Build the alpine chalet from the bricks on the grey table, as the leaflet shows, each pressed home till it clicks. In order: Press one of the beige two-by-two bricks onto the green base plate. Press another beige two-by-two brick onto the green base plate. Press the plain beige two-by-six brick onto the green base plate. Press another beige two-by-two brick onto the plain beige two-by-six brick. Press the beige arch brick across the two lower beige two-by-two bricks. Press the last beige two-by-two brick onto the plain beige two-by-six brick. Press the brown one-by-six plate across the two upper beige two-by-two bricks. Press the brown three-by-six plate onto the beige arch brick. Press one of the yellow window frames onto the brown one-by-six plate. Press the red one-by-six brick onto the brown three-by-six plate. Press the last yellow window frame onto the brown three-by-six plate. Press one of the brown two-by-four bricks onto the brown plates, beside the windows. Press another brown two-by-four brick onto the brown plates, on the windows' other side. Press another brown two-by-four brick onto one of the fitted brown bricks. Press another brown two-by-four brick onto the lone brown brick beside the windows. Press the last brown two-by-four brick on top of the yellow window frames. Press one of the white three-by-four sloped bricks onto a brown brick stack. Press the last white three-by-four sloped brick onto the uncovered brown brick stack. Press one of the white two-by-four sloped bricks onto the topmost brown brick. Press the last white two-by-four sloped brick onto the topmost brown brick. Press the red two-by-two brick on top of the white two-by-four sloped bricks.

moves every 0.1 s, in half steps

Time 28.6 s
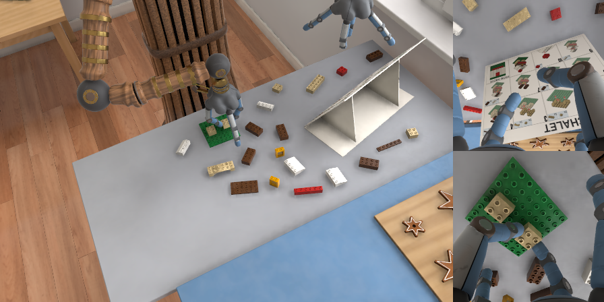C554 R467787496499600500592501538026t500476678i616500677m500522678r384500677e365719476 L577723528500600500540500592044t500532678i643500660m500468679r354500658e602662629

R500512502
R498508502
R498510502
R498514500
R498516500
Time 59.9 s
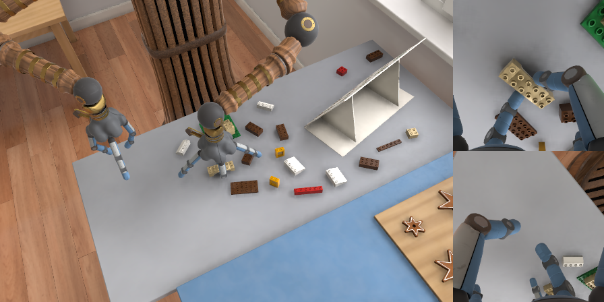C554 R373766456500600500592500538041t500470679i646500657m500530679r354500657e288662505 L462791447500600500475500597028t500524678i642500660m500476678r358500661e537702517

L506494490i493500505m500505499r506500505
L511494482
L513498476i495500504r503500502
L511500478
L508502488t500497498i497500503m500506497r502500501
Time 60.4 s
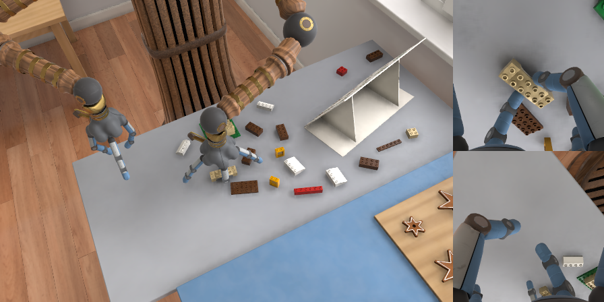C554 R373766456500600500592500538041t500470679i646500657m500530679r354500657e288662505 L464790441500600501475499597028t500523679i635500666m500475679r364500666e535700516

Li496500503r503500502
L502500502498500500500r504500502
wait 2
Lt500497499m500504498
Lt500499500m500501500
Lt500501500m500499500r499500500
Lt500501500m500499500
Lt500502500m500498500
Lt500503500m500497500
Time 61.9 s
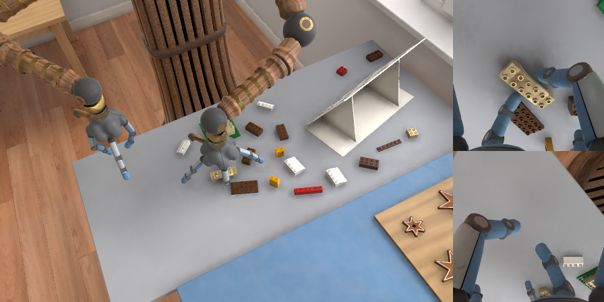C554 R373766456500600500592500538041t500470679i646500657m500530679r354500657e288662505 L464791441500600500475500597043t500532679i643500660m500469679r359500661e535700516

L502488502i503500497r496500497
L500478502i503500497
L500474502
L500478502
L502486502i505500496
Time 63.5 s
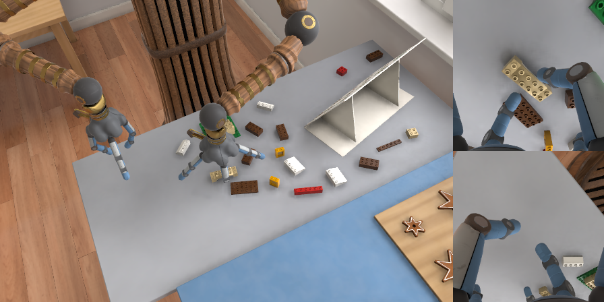C554 R373766456500600500592500538041t500470679i646500657m500530679r354500657e288662505 L464786441500600500476500597044t500532679i646500657m500468679r355500658e537698515

L502474504500506500500t500510500m500490500
L502472502500520500500t500515500m500485500
L502480500500534500500t500517500m500482500
L500488500500552500500t500517500m500481500e502474484
L500496502500568500500t500517500m500482500e503470482
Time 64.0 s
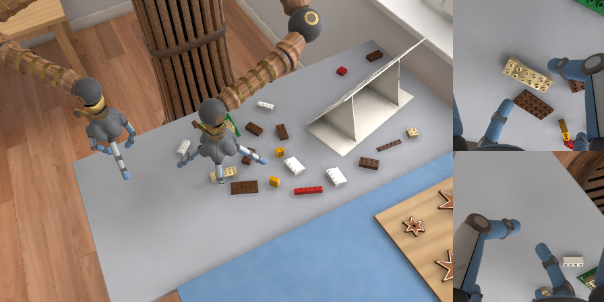C554 R373766456500600500592500538041t500470679i646500657m500530679r354500657e288662505 L464781441500600500508500600091t500556679i646500657m500445679r355500658e539694513

L500498502500576500500
L500498504500578500500
L502500502500578500500e500474484
L502500502500578500500
L502502502500576500500
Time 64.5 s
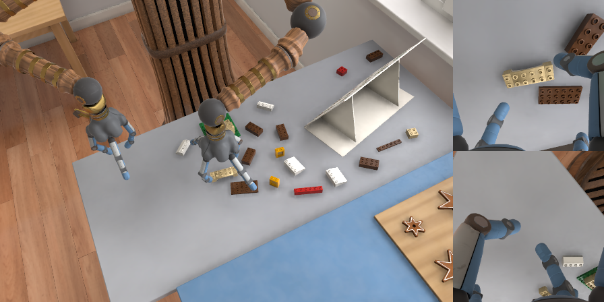C554 R373766456500600500592500538041t500470679i646500657m500530679r354500657e288662505 L464781441500600500574500567108t500564679i646500657m500437679r355500658e540687509

L500502504500572500500e498480488
L500504502500562500500
L502502502500548500500
L500504504500532500500
L500504502500518500500
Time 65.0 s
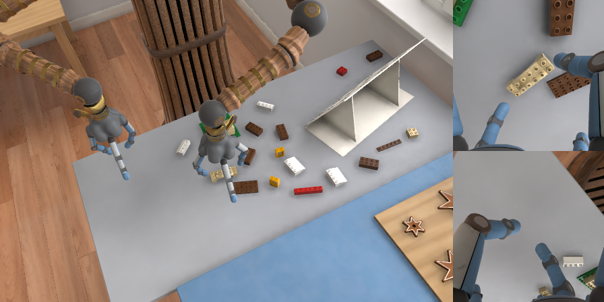C554 R373766456500600500592500538041t500470679i646500657m500530679r354500657e288662505 L464783441500600500596500526108t500564679i646500657m500437679r355500658e540684508

L502502502500508500500
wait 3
L500498502
hold
hold
L500496502
hold
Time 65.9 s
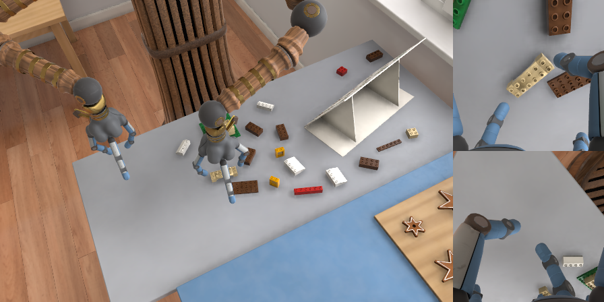C554 R373766456500600500592500538041t500470679i646500657m500530679r354500657e288662505 L464783441500600500597500525108t500564679i646500657m500437679r355500658e540684507

hold
hold
L502506502
L502516500
L500526502
L500530502e486510500
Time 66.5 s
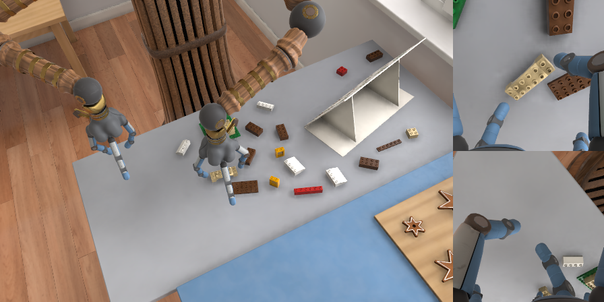C554 R373766456500600500592500538041t500470679i646500657m500530679r354500657e288662505 L464786441500600500597500524108t500564679i646500657m500437679r355500658e539686508

L502526502e488506498
L502514502
hold
L500500502
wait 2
Lt500497500m500503500
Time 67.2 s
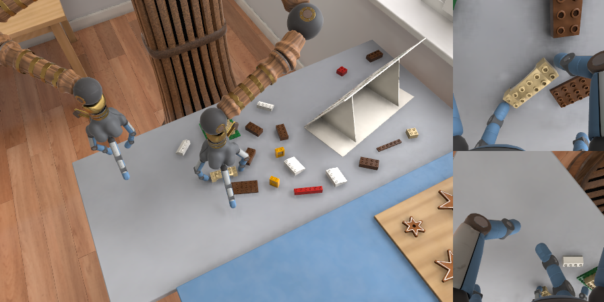C554 R373766456500600500592500538041t500470679i646500657m500530679r354500657e288662505 L464791441500600500597500525108t500564679i646500657m500437679r355500658e538687508

Lt500494500m500505500
Lm500505500
Lt500494500m500506500
Lt500494500m500506500
Lt500494500m500506500
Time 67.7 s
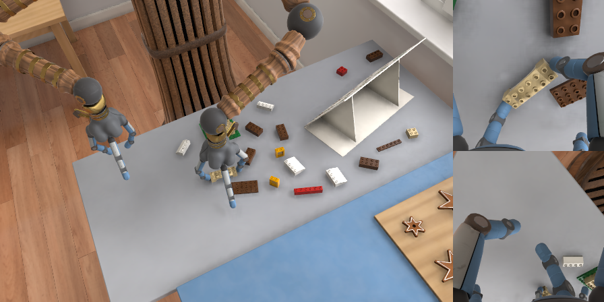C554 R373766456500600500592500538041t500470679i646500657m500530679r354500657e288662505 L464791441500600500597500525092t500555680i646500657m500443680r355500658e538687508

Lt500497499m500504499
Lt500492497i495500504m500512496r502500501
Lt500486496i493500506m500521494r506500505
Lt500484495i492500506m500523493r509500507
L502496502i492500506m500522494r507500506
L502484504i492500506r505500504
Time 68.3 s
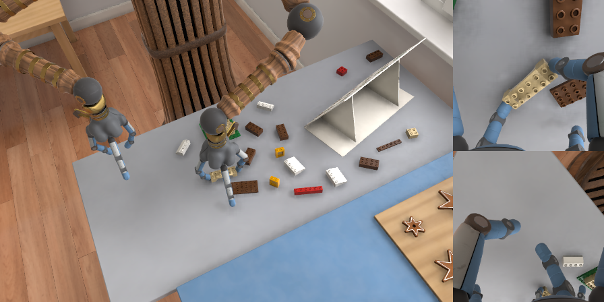C554 R373766456500600500592500538041t500470679i646500657m500530679r354500657e288662505 L464791441500600500597500525090t500554679i637500664m500445679r367500668e538687508

L500472510t500485496i492500505r503500502
L497462532500498500500i492500505
L496458560500496500500i492500505
L494462588500494500500i492500505e545496521
L493466608502492500500i491500505r499500499e547500527
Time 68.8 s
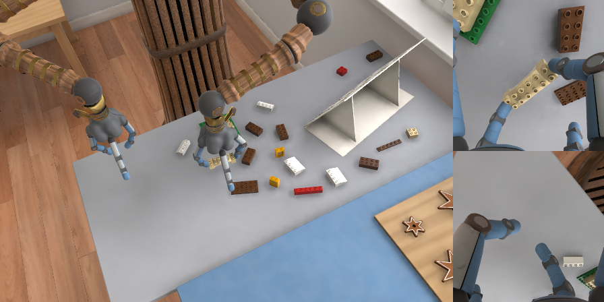C554 R373766456500600500592500538041t500470679i646500657m500530679r354500657e288662505 L463781452500600499596500528090t500554679i625500672m500445679r373500672e546685511

L491470616502492500500i492500504e541506529
L489474618502492500500i494500503e535510529
L489482616502492500500e529516529
L491488610504492500500e523520529
L493498594504492500500e515520524
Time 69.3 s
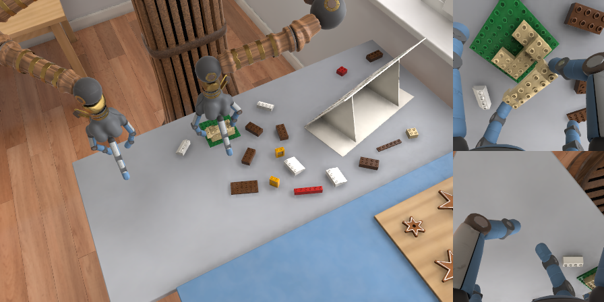C554 R373766456500600500592500538041t500470679i646500657m500530679r354500657e288662505 L461775482500600499594501535090t500554679i617500677m500445679r376500674e557688520

L494504574
L497510548502498500500
L499512528502498500500
L500508512
hold
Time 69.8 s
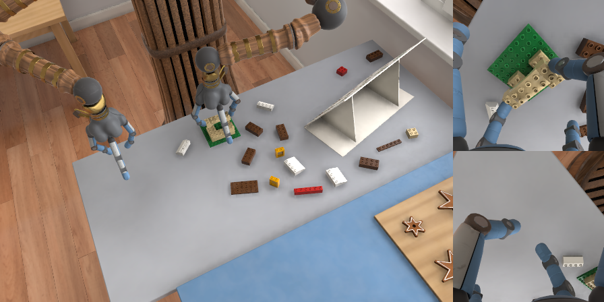C554 R373766456500600500592500538041t500470679i646500657m500530679r354500657e288662505 L460777494500600500592500538090t500554679i617500677m500445679r376500674e559692524

hold
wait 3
L502500504
hold
hold
hold
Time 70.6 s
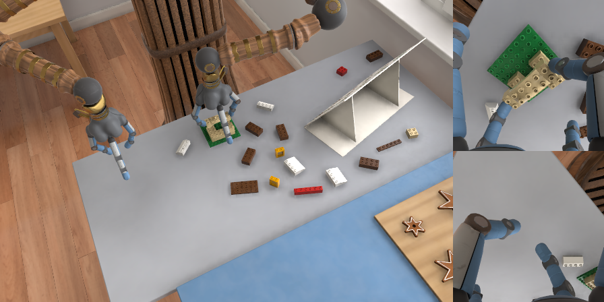C554 R373766456500600500592500538041t500470679i646500657m500530679r354500657e288662505 L460777494500600500593500538090t500554679i617500677m500445679r376500674e559692524

L502510504
L502520506
L502526504
L502526502
L502520502
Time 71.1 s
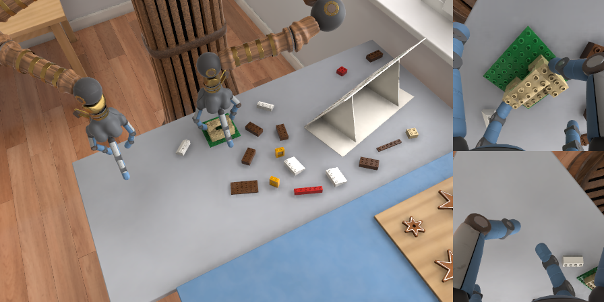C554 R373766456500600500592500538041t500470679i646500657m500530679r354500657e288662505 L460783494500600500593500538090t500554678i617500677m500445679r376500674e558694525

L500512502
L500510502
L500516502
L502520502
L502522502
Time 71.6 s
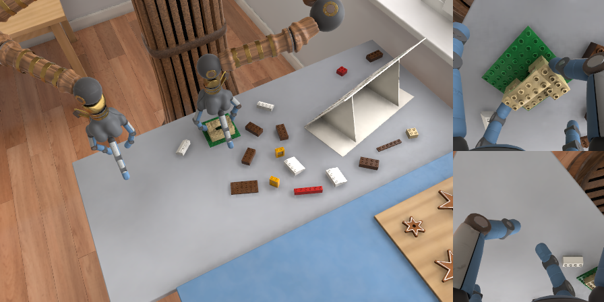C554 R373766456500600500592500538041t500470679i646500657m500530679r354500657e288662505 L460785494500600500593500538089t500554678i617500677m500445678r376500674e558695525

L502520502
hold
L502508502
L502502502
L502500502
L502498502
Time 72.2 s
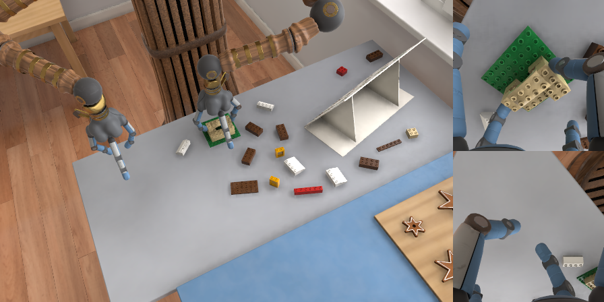C554 R373766456500600500592500538041t500470679i646500657m500530679r354500657e288662505 L460785494500600500593500538089t500555678i617500677m500445678r376500674e558695526

hold
L502498502
hold
L500498502
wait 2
L500492504
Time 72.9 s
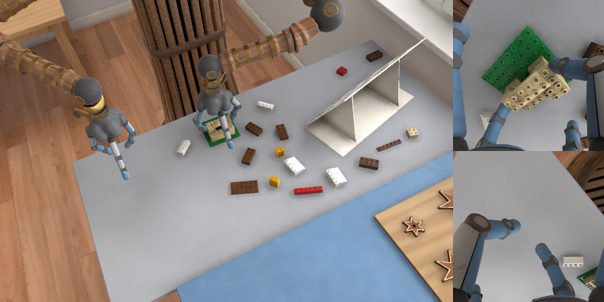C554 R373766456500600500592500538041t500470679i646500657m500530679r354500657e288662505 L460785494500600500593500538090t500554678i617500677m500445678r376500674e558695526

L502488504e500490492
L502490502
hold
hold
hold
L500504502
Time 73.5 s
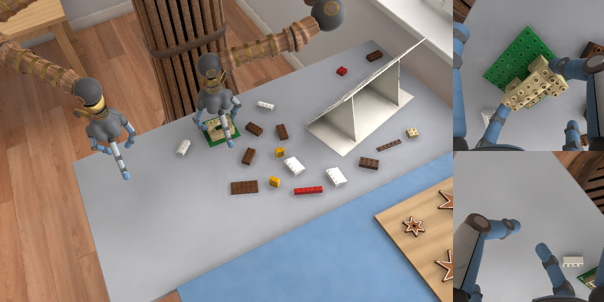C554 R373766456500600500592500538041t500470679i646500657m500530679r354500657e288662505 L460783494500600500593500538090t500554678i617500677m500445678r376500674e558694525

L498510502
L498510502
L500508502
L502508502
L502514502
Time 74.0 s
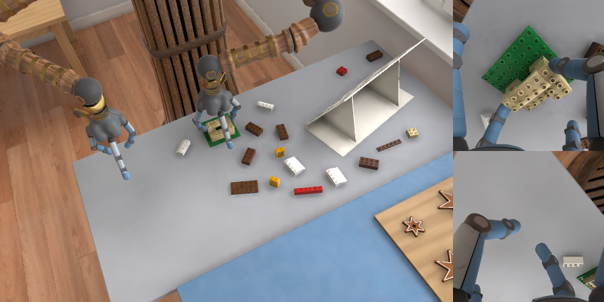C554 R373766456500600500592500538041t500470679i646500657m500530679r354500657e288662505 L460785494499600500593501538090t500554678i617500677m500445678r376500674e558695525

L502518502
L502520502
L502520502
hold
L502506502
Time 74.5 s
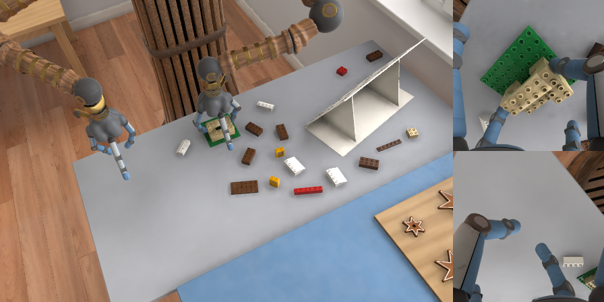C554 R373766456500600500592500538041t500470679i646500657m500530679r354500657e288662505 L460787494500600500593500538089t500555678i617500677m500446678r376500674e557696525

L502498502
L502496502
L502494502
L502494502
hold
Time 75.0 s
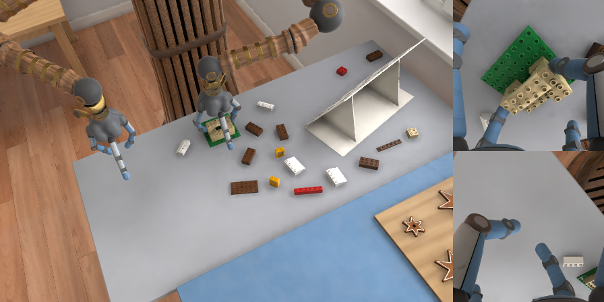C554 R373766456500600500592500538041t500470679i646500657m500530679r354500657e288662505 L460786494500600500593500538090t500554678i617500677m500445678r376500674e557695525

hold
L500494502
L500490502
L502492502
L502496502
